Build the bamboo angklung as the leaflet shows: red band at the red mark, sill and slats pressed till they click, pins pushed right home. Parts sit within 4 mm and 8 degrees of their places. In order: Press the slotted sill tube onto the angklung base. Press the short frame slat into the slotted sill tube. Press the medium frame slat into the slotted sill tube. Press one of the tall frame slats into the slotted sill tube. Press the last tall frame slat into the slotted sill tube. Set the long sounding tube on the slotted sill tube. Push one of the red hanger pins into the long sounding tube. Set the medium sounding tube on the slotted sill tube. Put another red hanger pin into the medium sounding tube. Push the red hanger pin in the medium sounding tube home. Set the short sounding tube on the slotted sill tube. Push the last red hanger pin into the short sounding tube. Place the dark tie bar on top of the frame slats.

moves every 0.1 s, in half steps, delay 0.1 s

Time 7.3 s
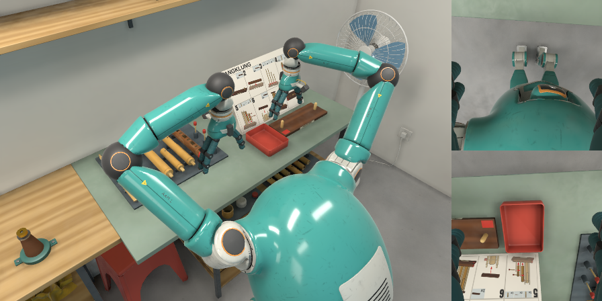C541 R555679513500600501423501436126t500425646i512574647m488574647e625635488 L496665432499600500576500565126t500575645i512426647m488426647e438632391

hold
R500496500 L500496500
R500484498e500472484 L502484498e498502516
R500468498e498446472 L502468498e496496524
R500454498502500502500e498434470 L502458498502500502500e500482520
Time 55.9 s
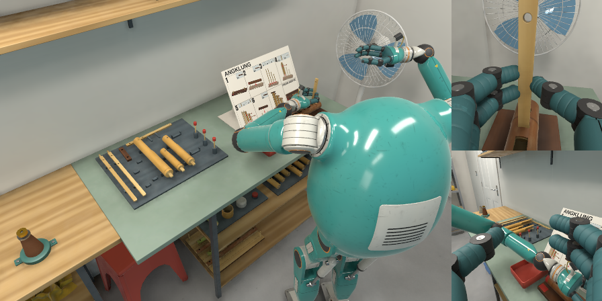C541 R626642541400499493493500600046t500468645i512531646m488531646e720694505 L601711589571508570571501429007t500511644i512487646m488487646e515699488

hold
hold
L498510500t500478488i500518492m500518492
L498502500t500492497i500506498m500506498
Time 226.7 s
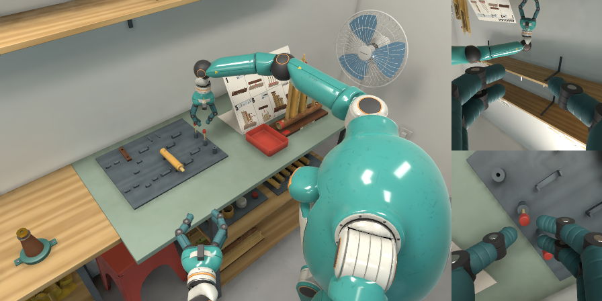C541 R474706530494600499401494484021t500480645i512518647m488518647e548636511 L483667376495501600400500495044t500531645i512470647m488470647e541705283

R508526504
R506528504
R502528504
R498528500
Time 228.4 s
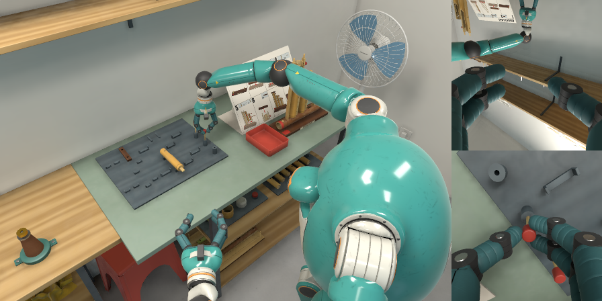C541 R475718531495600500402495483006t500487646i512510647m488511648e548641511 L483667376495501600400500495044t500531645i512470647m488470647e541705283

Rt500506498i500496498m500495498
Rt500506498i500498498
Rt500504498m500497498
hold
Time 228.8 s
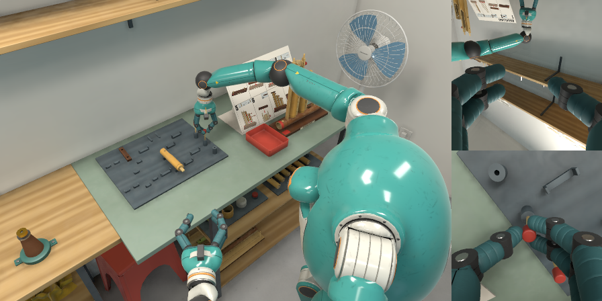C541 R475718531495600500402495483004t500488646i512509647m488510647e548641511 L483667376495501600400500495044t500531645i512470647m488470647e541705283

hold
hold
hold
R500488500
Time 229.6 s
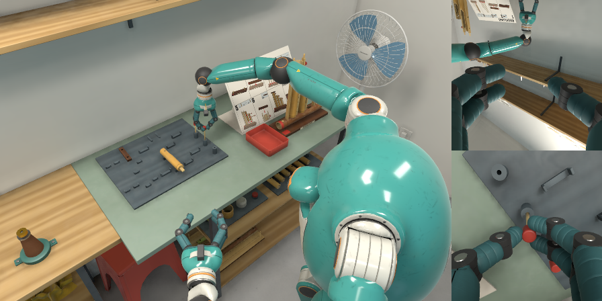C541 R475713531495600500402495483005t500488645i512509647m488510647e548639512 L483667376495501600400500495044t500531645i512470647m488470647e541705283

R504468500498500500500
R512464500494502502500
R524458498488502506500
R532444498482502508500
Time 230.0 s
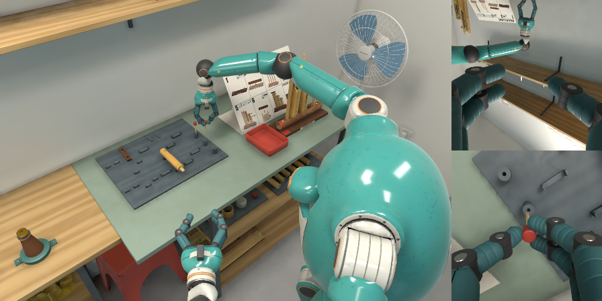C541 R477705531494600497401493484005t500488645i512509647m488510647e551635513 L483667376495501600400500495044t500531645i512470647m488470647e541705283

R536436498476504508500
R536438496470504508500
R532442494468504508500
R526454496470504506500t500504499i500497499m500496499
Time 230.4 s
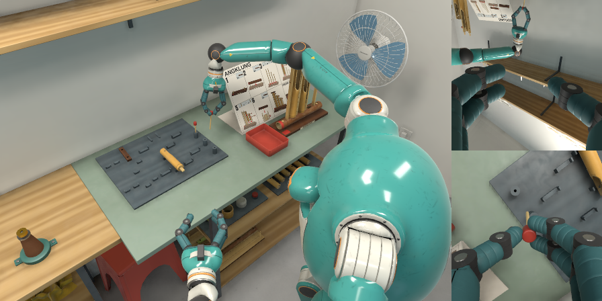C541 R484692530487597478402484489005t500488645i512509647m488510647e562630520 L483667376495501600400500495044t500531645i512470647m488470647e541705283

R518468496476504504500
R512480498482504502500
R508486498486502500500
R504492498
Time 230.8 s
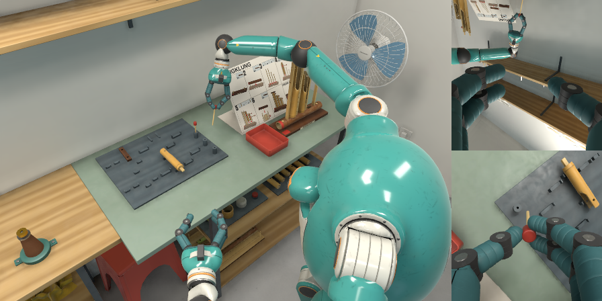C541 R488685529483591463402480496005t500488646i512509647m488510647e567630523 L483667376495501600400500495044t500531645i512470647m488470647e541705283

hold
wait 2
B500499499
B500496495
B500491489
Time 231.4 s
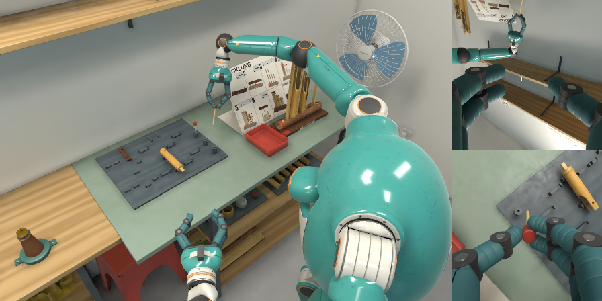C541 R488684529483591461402480496005t500488646i512509647m488510647e567630523 L483667376495501600400500495044t500531645i512470647m488470647e541705283

B501486483
B501482478
R500502504 B501478474
B501474469
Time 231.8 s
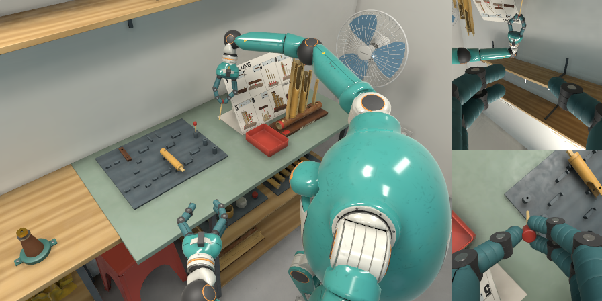C541 R497684539482591462402480501005t500488646i512509647m488510647e575630529 L484667386500501600400500500044t500531645i512470647m488470647e537705290

B501471465
B500468461
B500466459
B501465457
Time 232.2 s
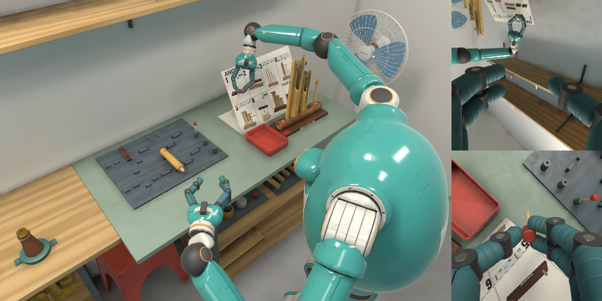C541 R516685560478591465403480511005t500488646i512509647m488510647e593630542 L488667410510501599401500510044t500531645i512470647m488470647e531705308

B501464456
B501463455
B500463455
B500464456
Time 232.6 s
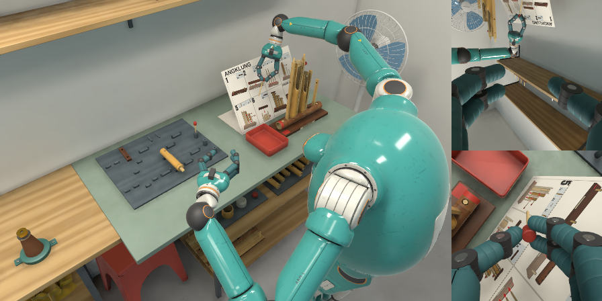C541 R545685583473591468405480524005t500488646i512509647m488510647e619630555 L496667438523500597403500523044t500531645i512470647m488470647e525705332

B501465458
B501467460
B501470463
B501473466
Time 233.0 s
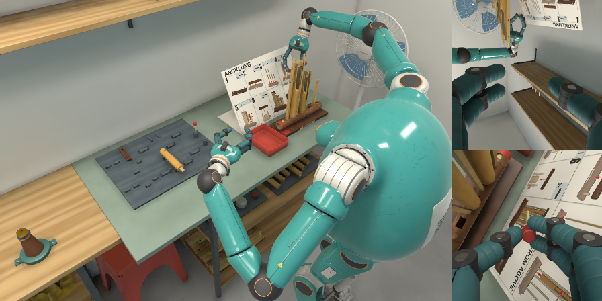C541 R575685602469591472409480536005t500488646i512509647m488510647e645630564 L508667465536501593407500536044t500531645i512470647m488470647e523705356

B500476470
B500479475
B501483480
B501488486
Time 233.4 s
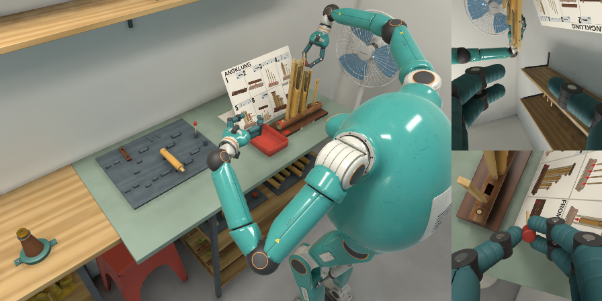C541 R599685613466591475413480545005t500488646i512509647m488510647e664630569 L519667482545501590410500545044t500531645i512470647m488470647e523705372

B500493491
hold
hold
hold
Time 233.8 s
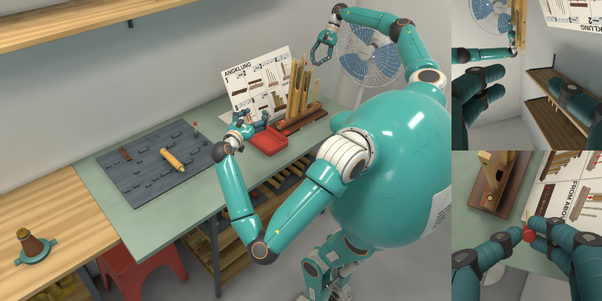C541 R606685616466591476414480547005t500488646i512509647m488510647e670630570 L523667488547501588412500547044t500531645i512470647m488470647e524705378

hold
hold
hold
hold
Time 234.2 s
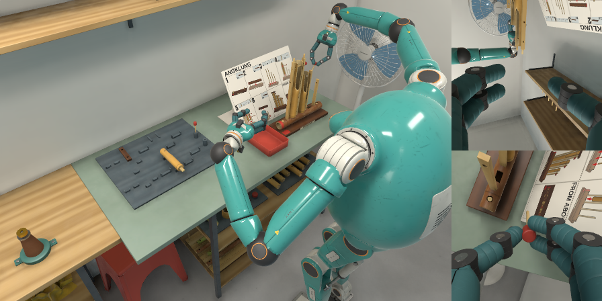C541 R606685616466591476414480547005t500488646i512509647m488510647e670630570 L523667488547501588412500547044t500531645i512470647m488470647e524705378

hold
R502496498496502504500
R504490494490502508500
R508486492484504510500
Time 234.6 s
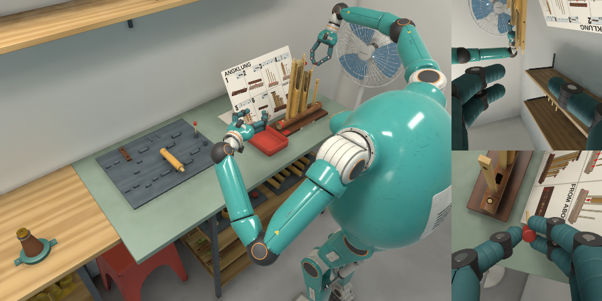C541 R606684615464590474415480548005t500488646i512509647m488510647e671630570 L523667488547501588412500547044t500531645i512470647m488470647e524705378

R508486490480506514500
R510486490476506518500
R510486488474508520500
R510488486472508520500t500505498
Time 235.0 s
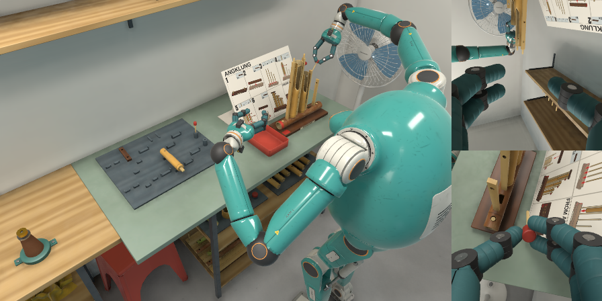C541 R608680613453580462419478555005t500488646i512509647m488510647e672633570 L523667488547501588412500547044t500531645i512470647m488470647e524705378

R512490484470508520500
R510492482470508520500
R510494482470508520500
R508494480470508518500
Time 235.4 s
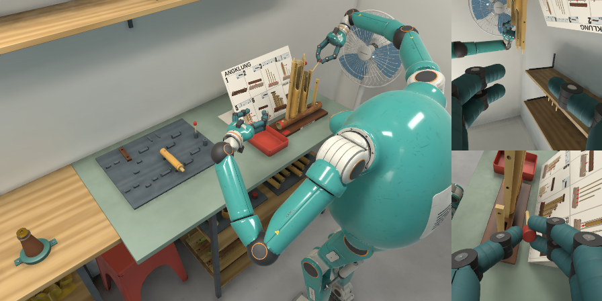C541 R610678608437559449428480566004t500488645i512509647m488510647e678639570 L523667488547501588412500547044t500531645i512470647m488470647e524705378

R508496480470508518500
R506498478470508518500
R506500476468508516500
R504500474468508516500
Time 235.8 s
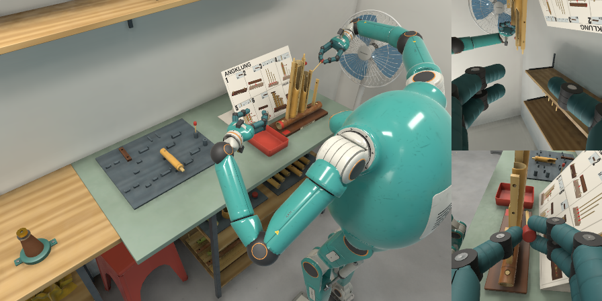C541 R611677603427538442435488575004t500488645i512509647m488510647e684644570 L523667488547501588412500547044t500531645i512470647m488470647e524705378

R504502476470508514500
R504502478476510512500
R504502480480510510500
R506502484484508506500
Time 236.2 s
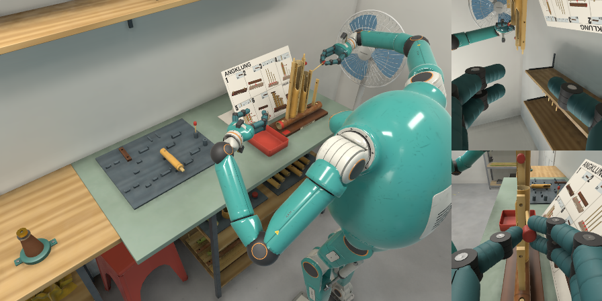C541 R611677598421521442440496580004t500488645i512509647m488510647e689647568 L523667488547501588412500547044t500531645i512470647m488470647e524705378

R504502488490504504500
R502502494494502502500
hold
R500500498500500500500
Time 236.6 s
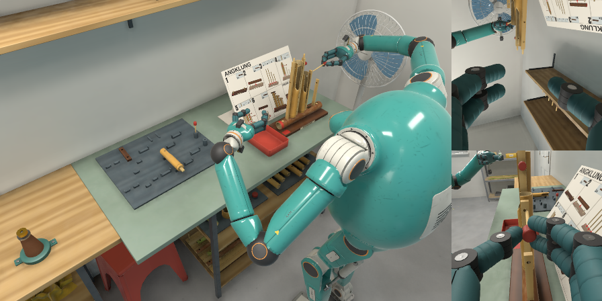C541 R612677596419515444443500582004t500488645i512509647m488510647e694647567 L523667488547501588412500547044t500531645i512470647m488470647e524705378

hold
R500500500
hold
R496504496
R494506490500500502500
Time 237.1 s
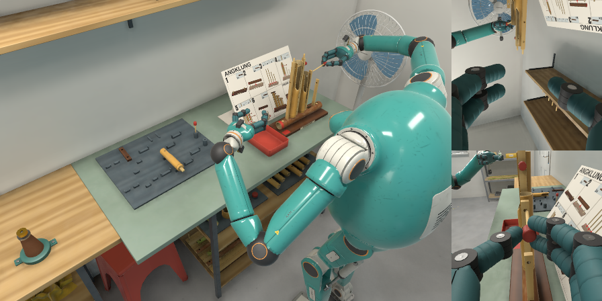C541 R611677596419515444443500582004t500488645i512509647m488510647e694647567 L523667488547501588412500547044t500531645i512470647m488470647e524705378

hold
hold
hold
R496502498
R492502498498498500500
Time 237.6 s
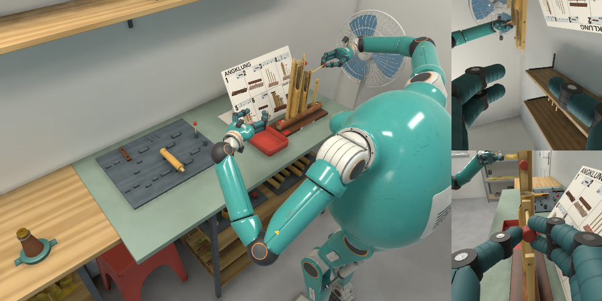C541 R611678595419514444443500582004t500488645i512509647m488510647e694647566 L523667488547501588412500547044t500531645i512470647m488470647e524705378

R490504496
R490504494
R492504494
R494502494
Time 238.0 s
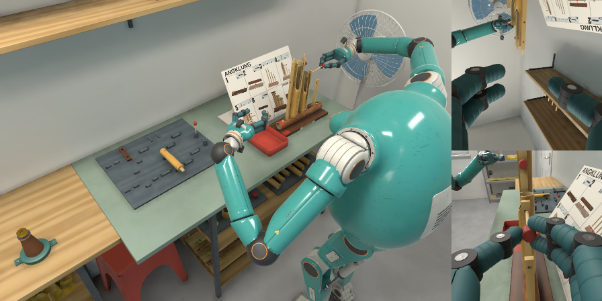C541 R609678594419514443442501582004t500488645i512509647m488510647e693648567 L523667488547501588412500547044t500531645i512470647m488470647e524705378

hold
hold
hold
R492502494
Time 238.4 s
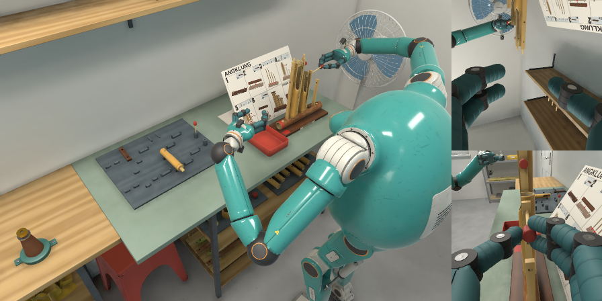C541 R608679593419514443442500582004t500488645i512509647m488510647e693648567 L523667488547501588412500547044t500531645i512470647m488470647e524705378

R486502490
R486502490
R490504492498500502500
R492504492
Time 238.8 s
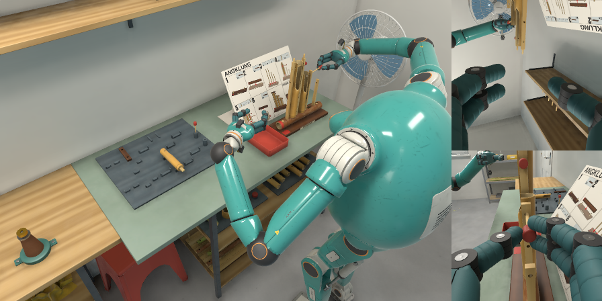C541 R606679592419514443442500582004t500488645i512509647m488510647e693648567 L523667488547501588412500547044t500531645i512470647m488470647e524705378

R492504492498500504500
R490504492496500504500
R488508492496500504500
R486506492496500506500
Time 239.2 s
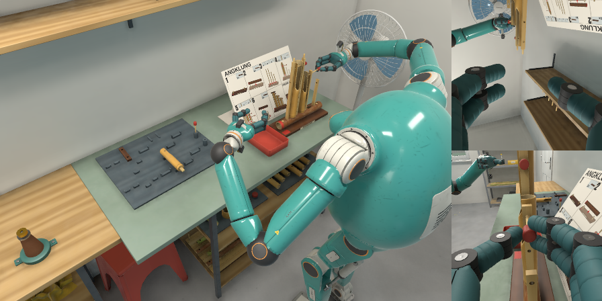C541 R603680589419510442442501582004t500488645i512509647m488510647e693650567 L523667488547501588412500547044t500531645i512470647m488470647e524705378

R484506488496500506500
R484504486496500504500
R484502488498500504500t500504498i500498499m500497499
R486502490498500502500
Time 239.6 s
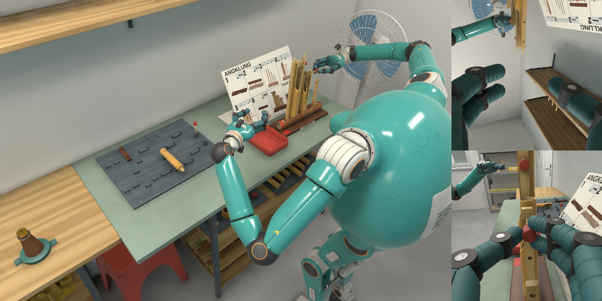C541 R600681587419505442442501582004t500488645i512509647m488510647e692652567 L523667488547501588412500547044t500531645i512470647m488470647e524705378

R490502492498500502500
R494502494498500502500
R496502496498500502500
R496502498498500504500
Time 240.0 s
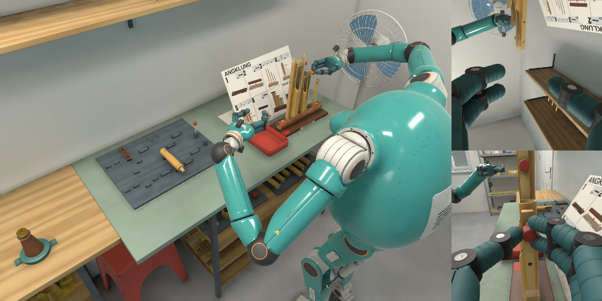C541 R598681586419503442442501582004t500488645i512510647m488510647e692652567 L523667488547501588412500547044t500531645i512470647m488470647e524705378

R498502500498500504500
R498502500498500502500
hold
hold
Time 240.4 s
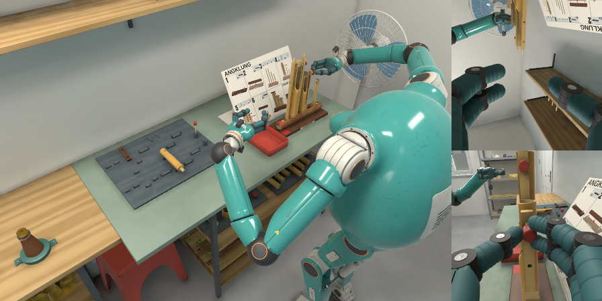C541 R598682586418501442442501582004t500489645i512510647m488511647e691654567 L523667488547501588412500547044t500531645i512470647m488470647e524705378

hold
R500502498498500504500
R500504498496500506500
R500502498
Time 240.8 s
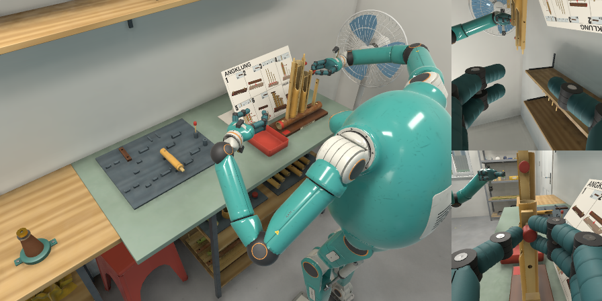C541 R598682585418499442442501582004t500488645i512510647m488511647e691654567 L523667488547501588412500547044t500531645i512470647m488470647e524705378

R500500498
R498500498
hold
R496502498
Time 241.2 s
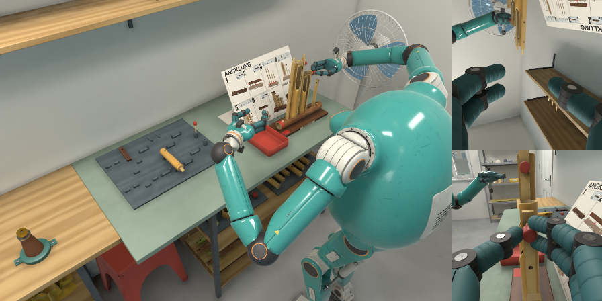C541 R598682585418498442442501582004t500488645i512510647m488511647e691655567 L523667488547501588412500547044t500531645i512470647m488470647e524705378

R496502496
R494500494
R494500494
R492500494i500497499m500496498
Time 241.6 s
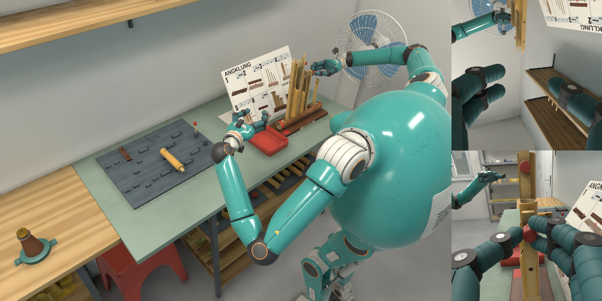C541 R597682584418498442442501582004t500489645i512510647m488510647e691655567 L523667488547501588412500547044t500531645i512470647m488470647e524705378

R492500496t500503499
Rm500496499
R498500498m500497499
hold
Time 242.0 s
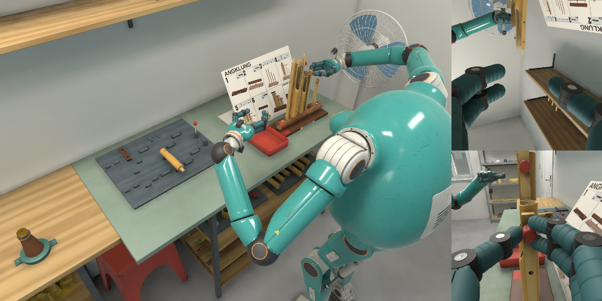C541 R596682583418498442442501582004t500488645i512510647m488510647e691655567 L523667488547501588412500547044t500531645i512470647m488470647e524705378

hold
Rt500502499i500498499
Rt500501500i500499500m500499500
Rt500499500i500501500m500501500
Rt500498500i500503500m500503500
Rt500497500i500504500m500504500
Rt500495500i500505500m500505500
Rt500494500i500508500m500507500
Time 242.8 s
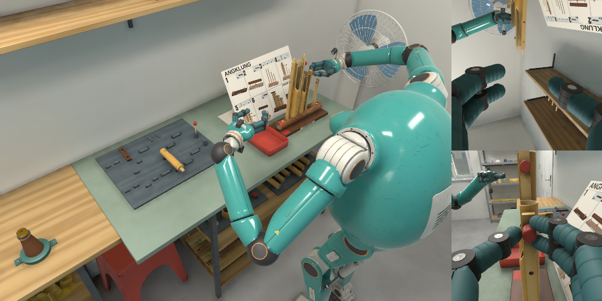C541 R596682583418498442442501582010t500486645i512512647m488513647e691655567 L523667488547501588412500547044t500531645i512470647m488470647e524705378

Ri500506500
hold
hold
hold
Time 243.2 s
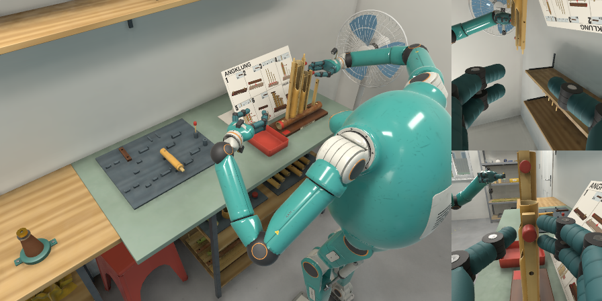C541 R596682583418498442442501582021t500480645i512519647m488519647e691655567 L523667488547501588412500547044t500531645i512470647m488470647e524705378

hold
R514500510502500498500t500491500i500508500m500508500
R526500522t500483500i500517500m500516500
R526494536500506498500t500482500i500518500m500518500
R518490544496512498500
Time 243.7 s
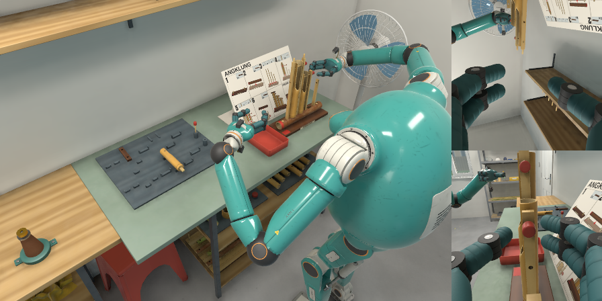C541 R599682586418499442442501582035t500473645i512525647m488525647e691654567 L523667488547501588412500547044t500531645i512470647m488470647e524705378

R510478554496520498500
R502472558498528498500
R496466556498534500500
R490464550498536502500e526474490
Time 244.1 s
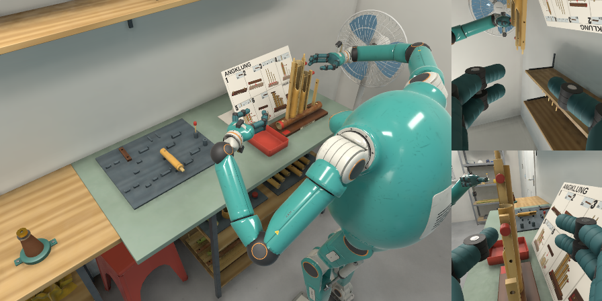C541 R601678597411499455455503589059t500462645i512537647m488538647e693653567 L523667488547501588412500547044t500531645i512470647m488470647e524705378

R484466542496536502500e526472490
R480466534496536504500
R480468528494536504500
R482466524492536504500
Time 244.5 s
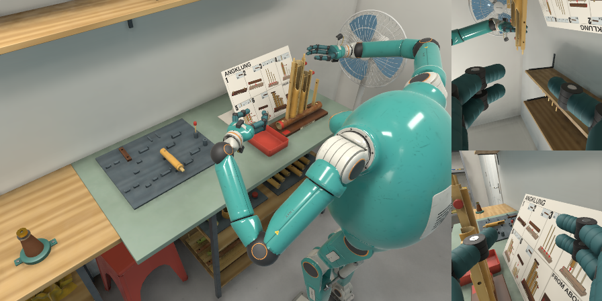C541 R597669608401496484484505599060t500461645i512538647m488538647e700646564 L523667488547501588412500547044t500531645i512470647m488470647e524705378

R484472518488534502500
R486474514486534500500
R488476510484532498500
R490480506482530494500
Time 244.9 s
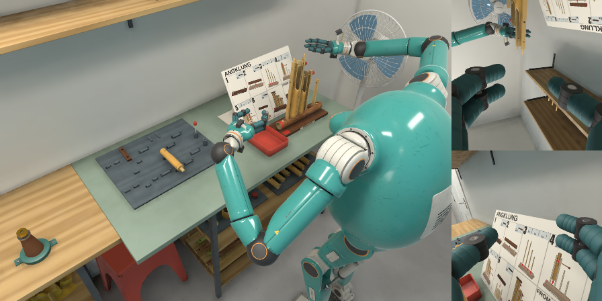C541 R594664613400495507506512599060t500461645i512538647m488538647e705644561 L523667488547501588412500547044t500531645i512470647m488470647e524705378

R494484502482530490500
R500488498480528486500
R502494492480522484500
R502498488482518484500
